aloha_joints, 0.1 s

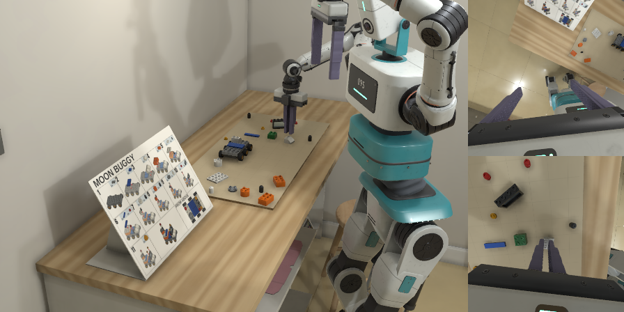R joints 75 119 -99 118 -94 66 -44, 196 -545 57, 0 0 -100, -69 73 0, 12. L joints 162 29 -118 85 148 -110 50, 330 174 530, 0 0 -100, 0 -100 0, 128. Torso joints 382. Base. Camera 818 1492 923, -17 -89 -42, -98 19 0
[2.830, 0.513, -2.061, 1.476, 2.592, -1.923, 0.873, 1.00, 1.300, 2.071, -1.736, 2.054, -1.641, 1.154, -0.771, 0.09, 0.382, 0.000, 0.000, 0.000]

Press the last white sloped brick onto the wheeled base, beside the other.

[2.830, 0.514, -2.061, 1.477, 2.592, -1.923, 0.873, 1.00, 1.292, 2.040, -1.762, 2.053, -1.663, 1.123, -0.737, 0.09, 0.382, 0.000, 0.000, 0.000]
